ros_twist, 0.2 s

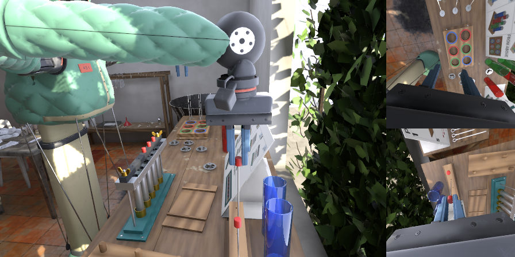R 906 -561 309, 0 0 -100, -99 -12 0, 12. L 465 433 369, 0 0 -100, 96 -27 0, 50. Camera 946 -962 510, -28 90 -32, 96 27 -7

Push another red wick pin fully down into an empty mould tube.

right_twist: {linear: {x: -0.001, y: -0.001, z: 0.006}, angular: {x: 0.00, y: 0.00, z: 0.00}}
right_gripper: {position: 0.000}
left_twist: {linear: {x: 0.000, y: -0.002, z: 0.001}, angular: {x: 0.00, y: 0.00, z: 0.00}}
left_gripper: {position: 0.050}
